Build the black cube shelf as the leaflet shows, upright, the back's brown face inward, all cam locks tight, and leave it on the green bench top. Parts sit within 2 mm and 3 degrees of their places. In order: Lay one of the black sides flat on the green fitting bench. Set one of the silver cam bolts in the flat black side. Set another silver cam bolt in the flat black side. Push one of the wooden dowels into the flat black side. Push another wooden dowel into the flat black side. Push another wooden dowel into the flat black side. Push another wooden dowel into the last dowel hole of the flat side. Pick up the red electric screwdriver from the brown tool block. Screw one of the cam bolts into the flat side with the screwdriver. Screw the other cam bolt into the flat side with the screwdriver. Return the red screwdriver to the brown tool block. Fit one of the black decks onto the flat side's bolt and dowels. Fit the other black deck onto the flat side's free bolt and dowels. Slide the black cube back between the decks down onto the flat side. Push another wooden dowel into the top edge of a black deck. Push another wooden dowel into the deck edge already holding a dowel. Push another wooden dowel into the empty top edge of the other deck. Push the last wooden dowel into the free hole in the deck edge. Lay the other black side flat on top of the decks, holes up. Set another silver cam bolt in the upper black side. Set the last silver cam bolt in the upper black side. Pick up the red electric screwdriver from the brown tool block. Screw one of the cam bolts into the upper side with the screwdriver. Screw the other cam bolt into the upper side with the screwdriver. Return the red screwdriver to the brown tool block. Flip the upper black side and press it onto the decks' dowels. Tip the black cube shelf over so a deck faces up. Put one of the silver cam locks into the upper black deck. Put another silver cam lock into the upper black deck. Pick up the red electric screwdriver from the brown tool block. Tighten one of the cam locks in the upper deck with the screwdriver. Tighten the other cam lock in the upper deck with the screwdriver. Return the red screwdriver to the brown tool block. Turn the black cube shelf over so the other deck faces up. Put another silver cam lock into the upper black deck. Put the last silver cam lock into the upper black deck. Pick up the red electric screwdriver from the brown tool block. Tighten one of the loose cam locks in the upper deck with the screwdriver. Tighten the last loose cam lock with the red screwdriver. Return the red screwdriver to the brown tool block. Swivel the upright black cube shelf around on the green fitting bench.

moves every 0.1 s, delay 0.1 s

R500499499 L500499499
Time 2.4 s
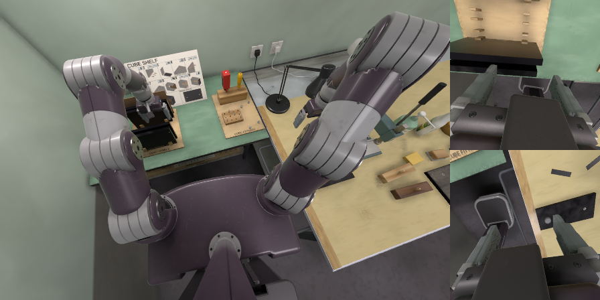C566 R586650344500600499598501519094e562542303 L418672364501600499598500519094e430567316

R498499495500497500500
R496499489500491500500
R492499479500480500500
R487498468501469500500
R484498460501463500500
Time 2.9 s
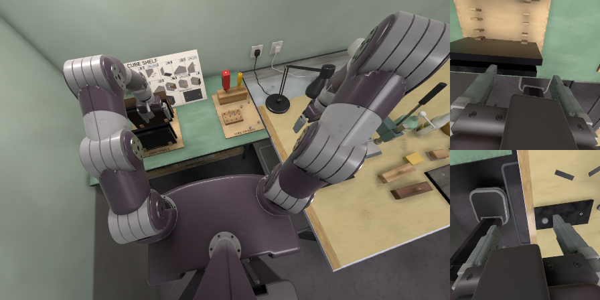C566 R583650336500600500589500545094e559539297 L418672364501600499598500519094e430567316

R484498458500462499500 L499499498
R487498465499467499500
R491499475499477500500
R495499487499488500500
R498499495
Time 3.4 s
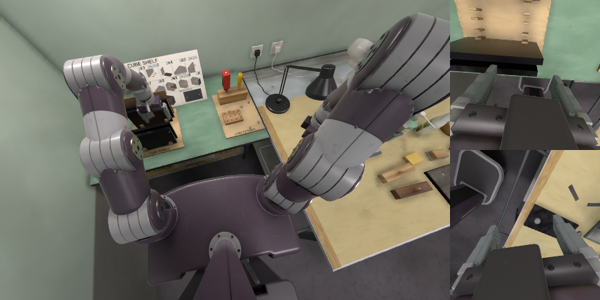C566 R577650322500600500557499582094e555535288 L418672365501600499598500519094e430567316

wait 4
R500499498
hold
R500499498
hold
hold
hold
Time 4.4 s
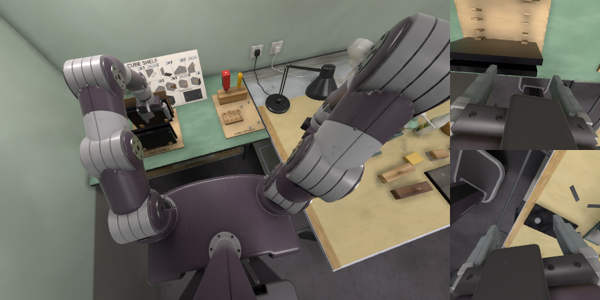C566 R577650321500600500557500582094e554535288 L418672365501600499598500519094e430567316

B503503499
B510512495
B519524489
R495498501500499500500 B528535485
B534542482
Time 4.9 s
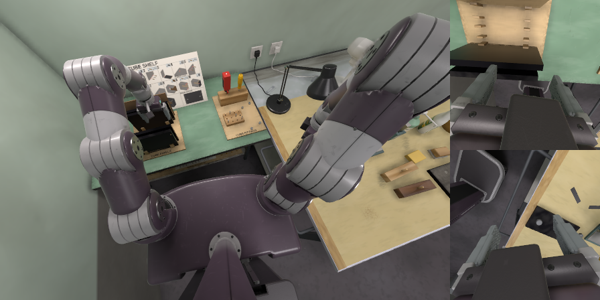C566 R576650322500600500556500583094e551535289 L416671365500600500598500519094e427567317

B537546481
B537545480
B533540482
B527533486
B518523491
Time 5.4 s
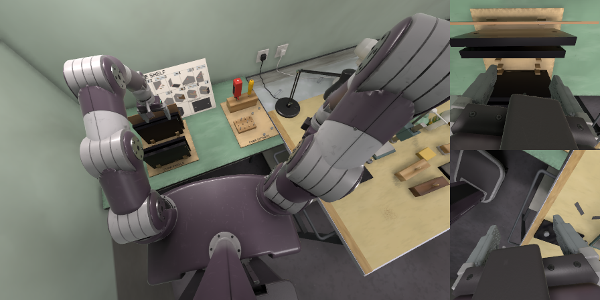C566 R578649321500600500556500583094e556535286 L418672364501600499598499519094e431567315

B509511495
hold
hold
hold
hold
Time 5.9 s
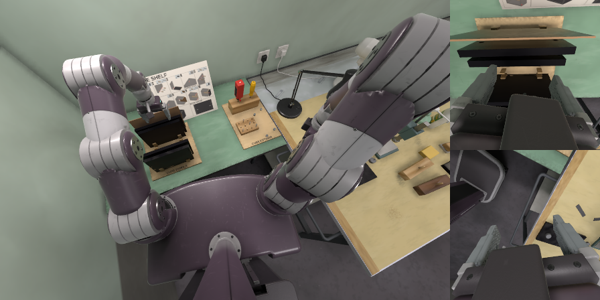C566 R577650321500600500556500583094e553535288 L417671365500600499598500519094e429567316

hold
hold
hold
hold
hold
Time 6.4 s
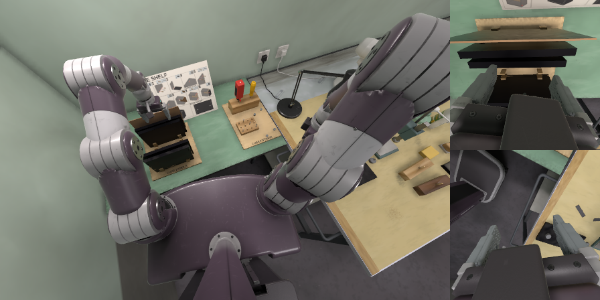C566 R577650321500600500556500583094e554535288 L418672364501600499598500519094e430567316

hold
L504500494500503500460
L510501487500508500460
L520502476500516500460
L529503466500523500469
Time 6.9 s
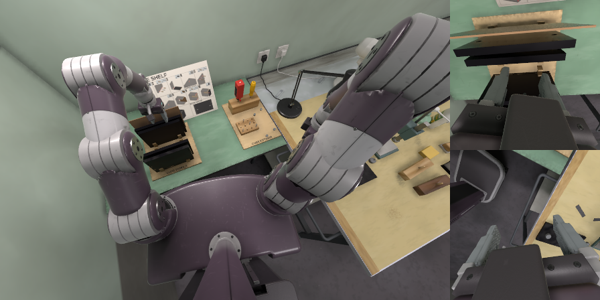C566 R577650321500600500556500583094e555535287 L422672359500600499600500507034e433564314

L536503458500528500500
L540504454500531500500
L541505453500534500500
L540505453499536500500
L540505453499537499500
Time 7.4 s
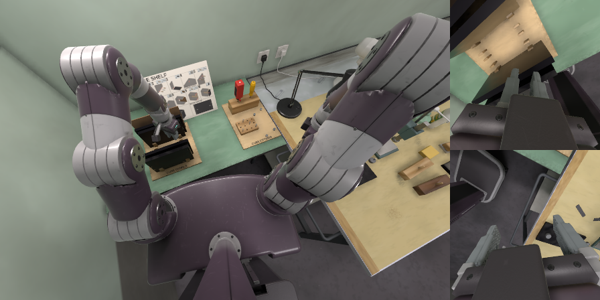C566 R577650321500600500556500583094e554535288 L442675337499600500587501451023e444555307

L540505452499538499500
L537504456499536499500
L532504462500533500500
L523503472500525500500
L514501482499515499500
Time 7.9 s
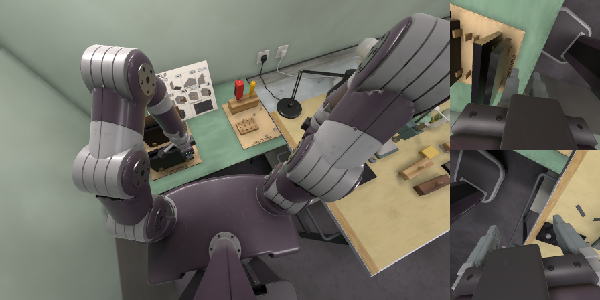C566 R577650321500600500556500583094e554535288 L459677317499600501544501410023e457552302

L506501491499507499500
L502501497
hold
hold
hold
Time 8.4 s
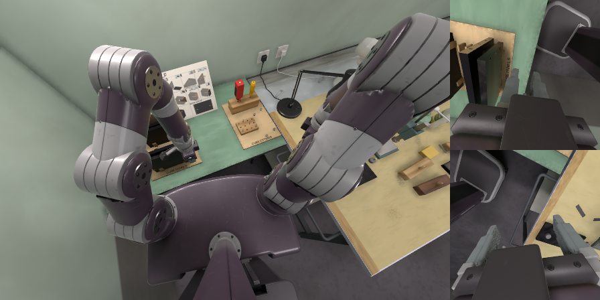C566 R577650321500600500556500583094e554535288 L461678315500600500539500408023e458552302

hold
L499499498
hold
hold
L499499499
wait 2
L496499506
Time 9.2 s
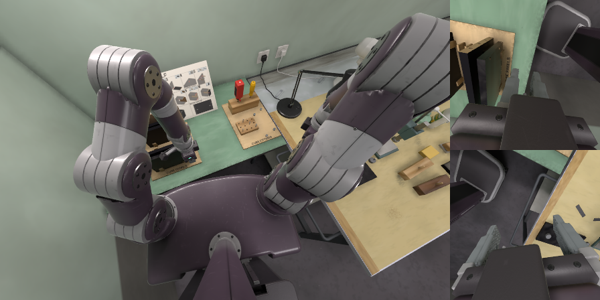C566 R577650321500600500556500583094e554535288 L461677315500600500539500408023e458552302

L492499516
L485500531
L479500544
L475500553
L474500556501500501500
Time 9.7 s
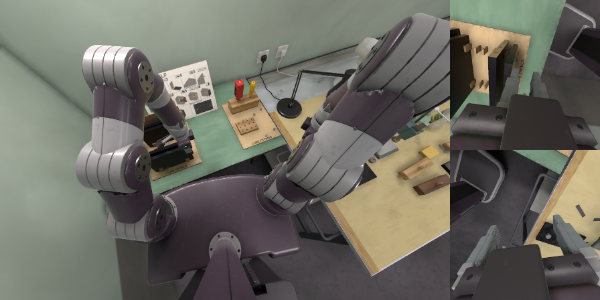C566 R577650321500600500556500583094e554535288 L453677333501600499539499408023e451556308

L475499554
L477499550
L483499537
L489499523
L494499511
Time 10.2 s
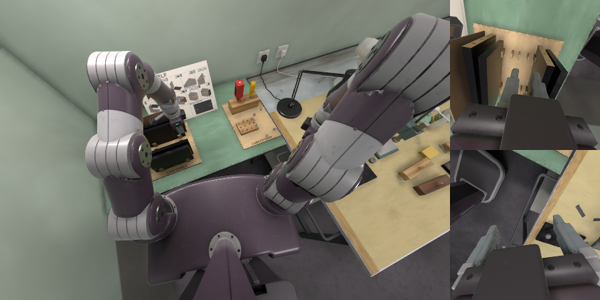C566 R577650321500600500556500583094e554535287 L444677355500600499539499408023e445563315

hold
hold
hold
L498499494
L495500487
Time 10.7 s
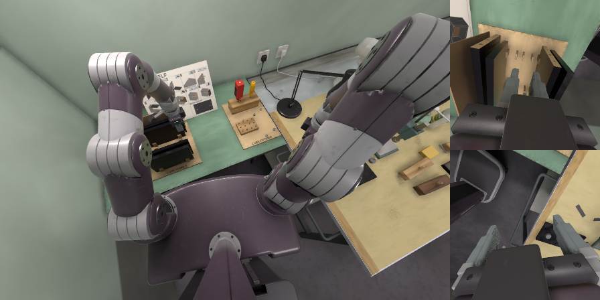C566 R577650321500600500556500583094e554535288 L443677355500600500539500408023e444563315

L490500476
L485499465
L481499457
L480499453
L481500454
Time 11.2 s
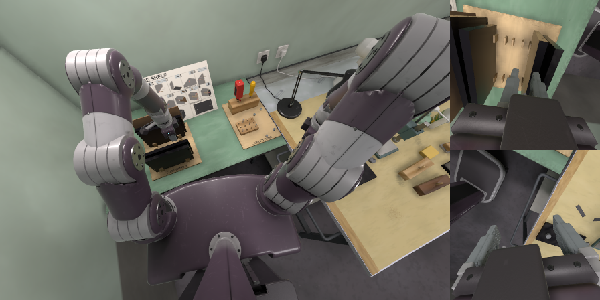C566 R577650321500600500556500583094e554535288 L435678337500600501539501408023e439557308

L483500460
L488500472
L492499482
L496500491
hold
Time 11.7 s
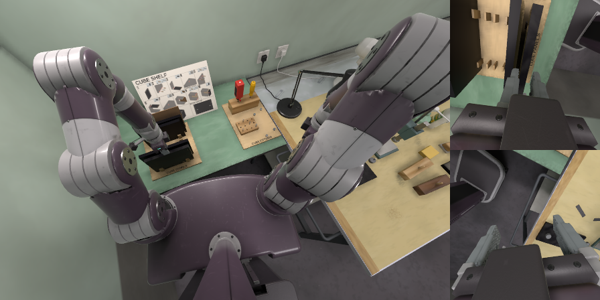C566 R577650321500600500556500583094e554535288 L430678324500600501539501408023e434554304

L500499499
L500499499500501500500
hold
hold
L499505499
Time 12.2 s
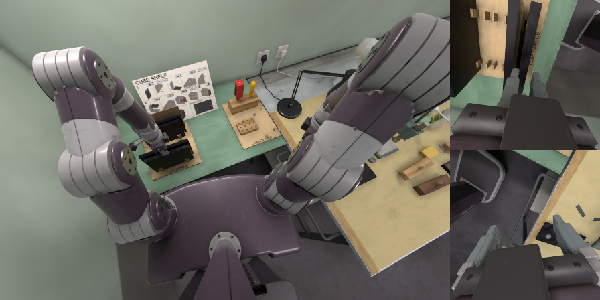C566 R577650321500600500556500583094e554535288 L430678324500600500538500408023e434554304

L499511500500499500500
L499514500
L500515500
L500514499
L500512498
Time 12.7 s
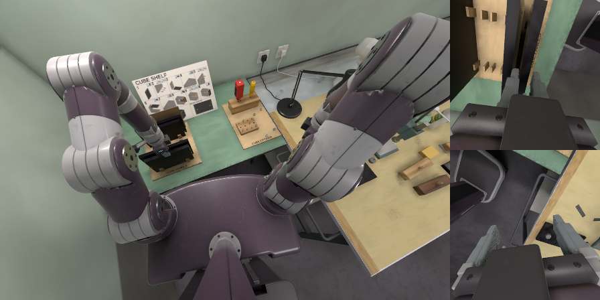C566 R577650321500600500556500583094e554535288 L429685324500600500539500408023e433560308

L499511499
L500510499
L500509499
L500508499
L500505499
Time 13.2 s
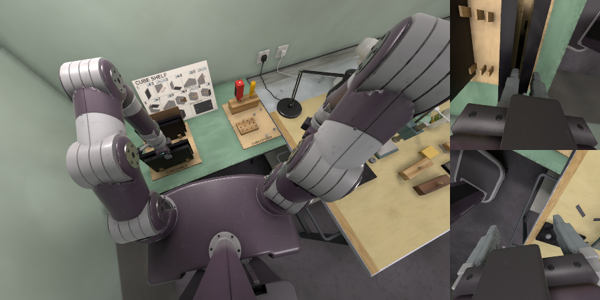C566 R577650321500600500556500583094e554535288 L429691325500600500539500408023e432565312

hold
hold
L500499498500500500477
hold
L499499499
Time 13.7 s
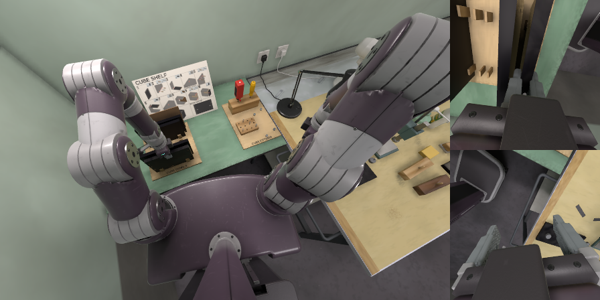C566 R577650321500600500556500583094e554535288 L429691324500600500539500408016e432566312

hold
hold
hold
L500498499
L500491499
L500481500
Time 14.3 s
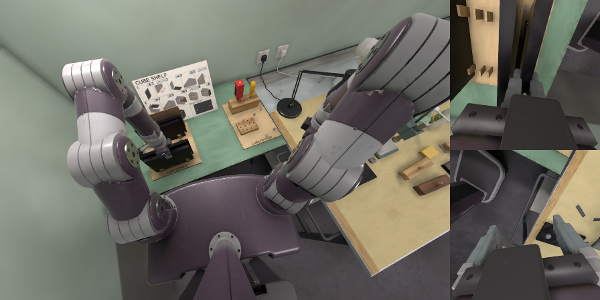C566 R577650321500600500556500583094e554535288 L429691324500600500539500408016e432565311

L500465500
L500451499
L499441499
L499439499
L500441500
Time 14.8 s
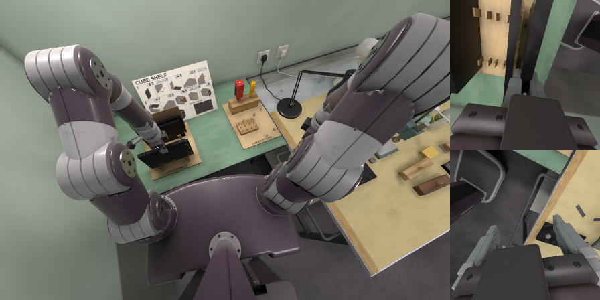C566 R577650321500600500556500583094e554535288 L429669324500600500539500408016e436546295

L500446500
L500459500
L499474499
L499487499
hold
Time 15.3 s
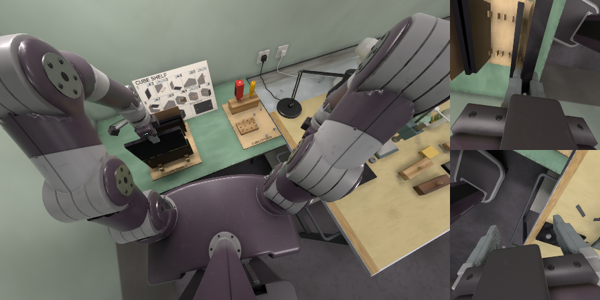C566 R577650321500600500556500583094e554535288 L429648324500600500539500408016e439536282

L500498500
hold
hold
hold
L503496504500506502500
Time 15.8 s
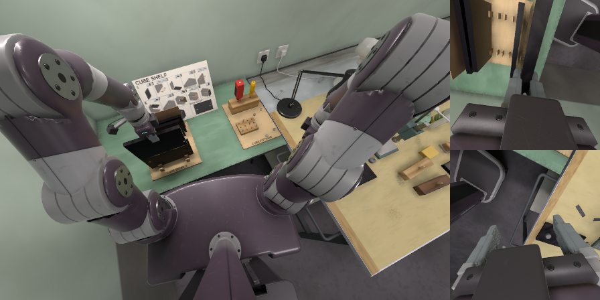C566 R577650321500600500556500583094e554535288 L429647325500600500539500408016e440536282

L508494510500514503500
L514491521500526504500
L520488530501536506500
L524487534500542508500
L526487535500544509500
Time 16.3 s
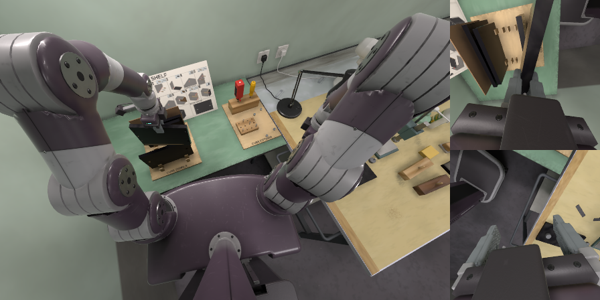C566 R577650321500600500556500583094e554535288 L437643337490599502488500401016e446538286

L527488534500545509500
L529489532500544509500
L531491530500543510500
L533493527500543511500
L534494524500542512500
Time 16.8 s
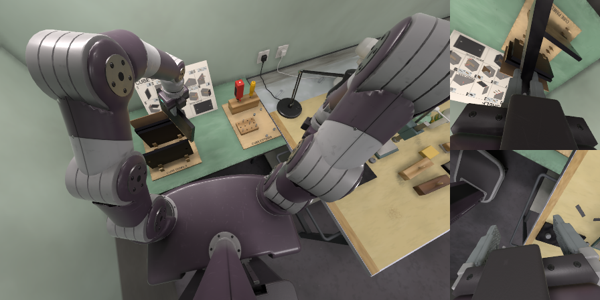C566 R577650321500600500556500583094e554535288 L453639354477596514420489441016e456541292

L534496522500539512500
L536501520500538513500
L538508518500539514500
L537519514501540515500
L533530509501540517500
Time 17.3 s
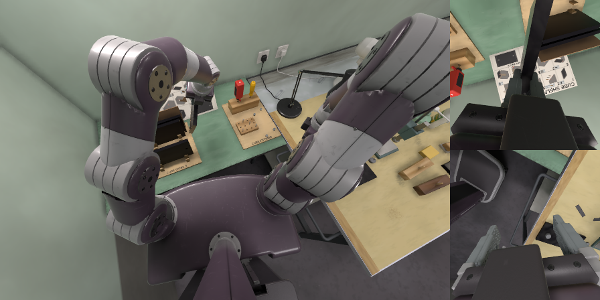C566 R577650321500600500556500583094e554535288 L472642365469589534407465508016e468547297

L527542502501539518500
L520550495501536519500
L515555490501532519500e528535514
L513557488501529518500e528540515
L513559488501525516500
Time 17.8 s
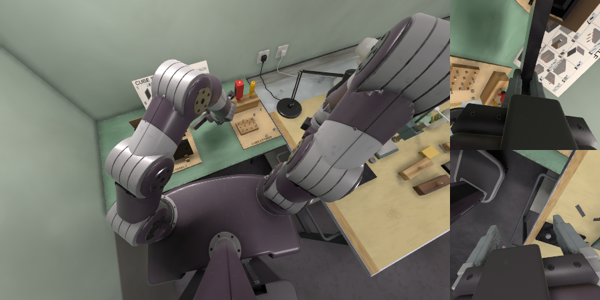C566 R577650321500600500556500583094e554535288 L483669365469577556447437556016e482565304

L512559488502521513500
L510559488502515509500
L507555490501509506500
L502542493500504503500
L499527495
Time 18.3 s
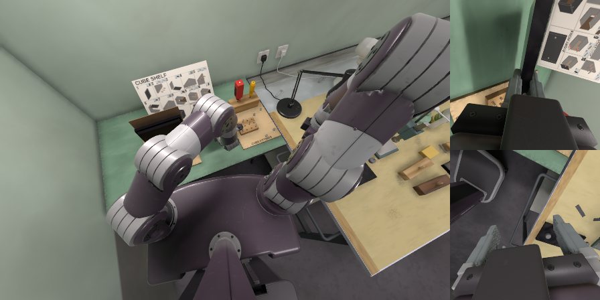C566 R577650321500600500556500583094e554535288 L488697362473571565473429565016e492591308

L497512497
hold
hold
L499498498
hold
L499500499
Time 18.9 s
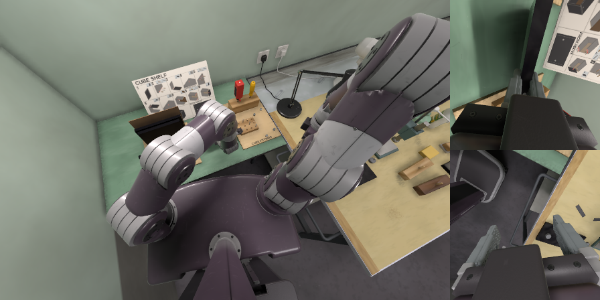C566 R577650321500600500556500583094e554535288 L488701361473571565473430566016e492594309

L499502499
L499503499
L499503499
L499503499
L499498499
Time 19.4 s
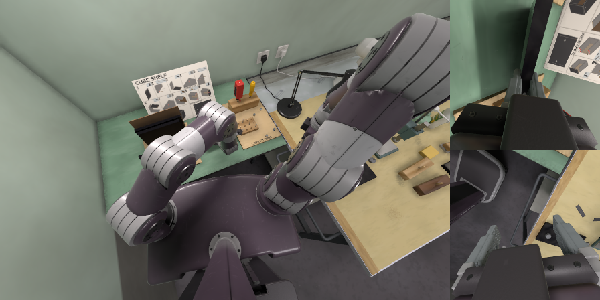C566 R577650321500600500556500583094e554535288 L488703361473571565473429565016e493596309

L499497499500500500500
hold
hold
hold
hold
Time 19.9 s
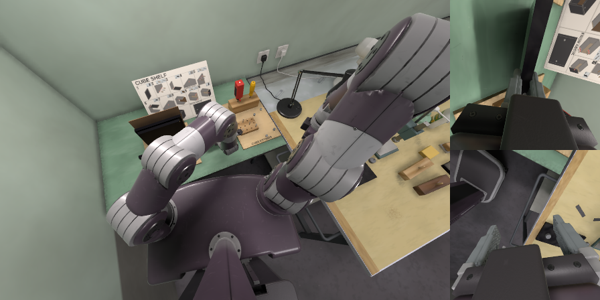C566 R577650321500600500556500583094e554535288 L488703361473571565473429565016e493595309

L501502496501500501510
L502507492501500500514
L503511489500500500500
L503513488500500500504
L503514489
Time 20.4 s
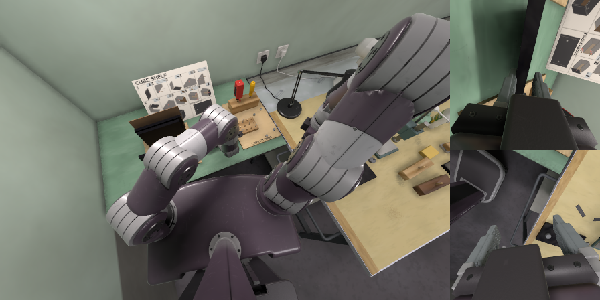C566 R577650321500600500556500583094e554535288 L489706358473570565473429565034e495599307

L502514490500500500504
L502515491
L502516491500500500504
L501516493
L501516494500500500503
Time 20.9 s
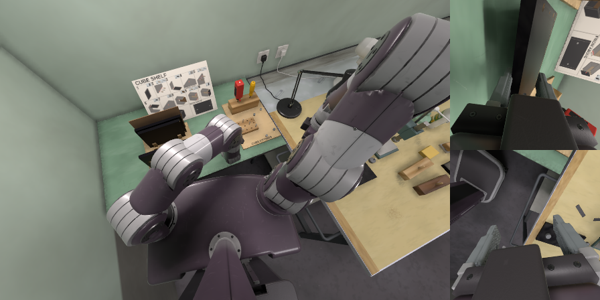C566 R577650321500600500556500583094e554535288 L491715354472570566473429565043e498608305

L501514495
L501511496
L501506494
L503502491
L504499488
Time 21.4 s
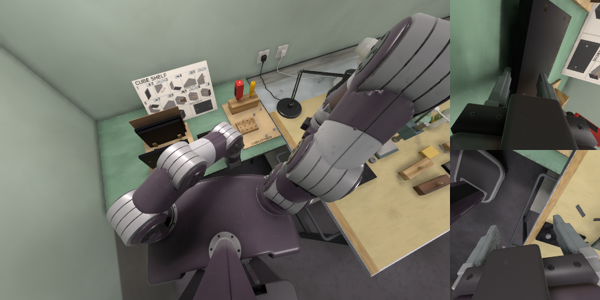C566 R577650321500600500556500583094e554535288 L492721352472570566473429565046e499613304

L504497486
L506490483
L507484480
L506482482
L504484487
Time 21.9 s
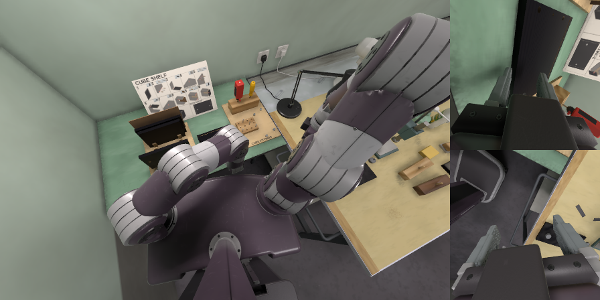C566 R577650321500600500556500583094e554535288 L495717343473570566473429565046e504607298

L502490493
hold
hold
hold
R496503504500497500494 L494494499499497498500
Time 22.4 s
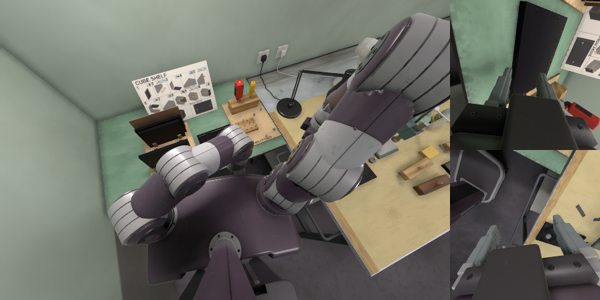C566 R577650321500600500556500583094e554535288 L496713341472570566473429565046e505605297

R491507510500493500500 L487487497498494496500
R484515521500487500500 L476476496497488493500
R477522531500482500500 L466468495496481490500
R472527538501478500500 L459460494496476488500
R470529541501477500500 L455456493496473488500
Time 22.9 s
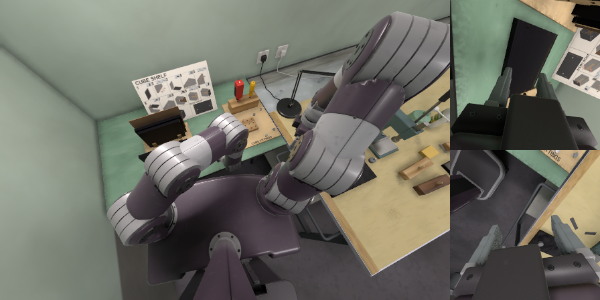C566 R569658332500600499537501593088e554541302 L485702339469577556451437560046e495587301

R469531542501478500500 L454454493496470488500
R469531542501479500500 L453454492497468488500
R469531543502480501500 L453454492498466488500
R469531543502481501500 L454453491498465488500
R469531542502482501500 L455454491499464489500
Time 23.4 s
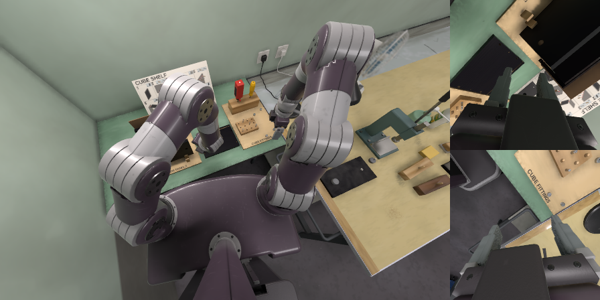C566 R554674354500600499500501600088e548557324 L462679335464587533414456524046e472559301

R469531542502483500500 L454454490500463490500
R469530542502485500500 L453458485501462490500
R469530542501486500500 L452461478501461490500
R471528540501487501500 L452467470501459491500
R474526536502488501500 L453474463502457491500
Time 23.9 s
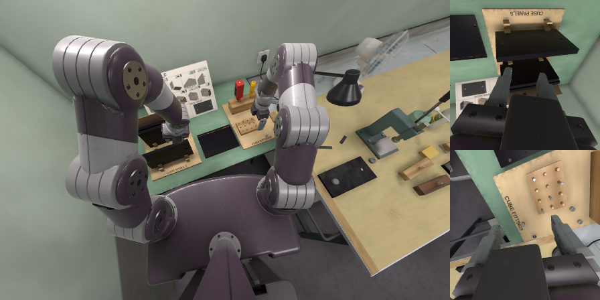C566 R538691376501600498472502596088e538578338 L439657327469594511411475462046e451539288

R481519526502491501500 L457482456503457492500
R488511516502495500500 L460488452503456493500
R494504508 L464494450503455494500
L467497450503455495500
L469499452503455496500
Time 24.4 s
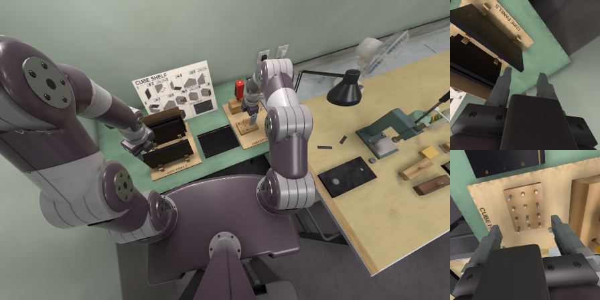C566 R531699386500600500461500592088e535587342 L418650304482598497463490407046e439533273

L471499455503455496500
L473499457502454497500
L473499458502454498500
L473499459503454498500
L473499458503454499500
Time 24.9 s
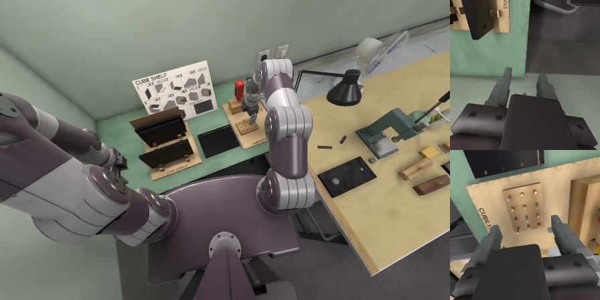C566 R531699386500600500461500592088e535587342 L404650282494600493543497410046e431532263

L473499458503454499500
L473499458503454500500
L473499459502457500500
L475499461502461500500
L480499470501470500500
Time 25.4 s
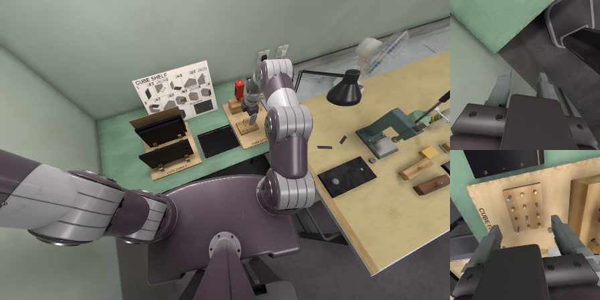C566 R531699386500600500461500592088e535587342 L390650262501600499595499469046e423533254

L487499481500481501500
R501500500 L494500490499491501500
hold
hold
hold
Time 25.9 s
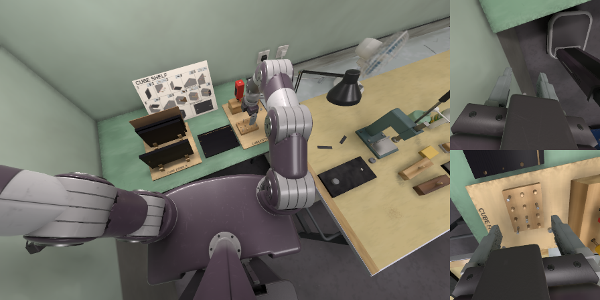C566 R531699387500600500461500592088e535587342 L385650255500600500600500492046e421534252

L501499498500500500500
hold
R499500496500500500460
R497502493500500500460
R493506486500500500460
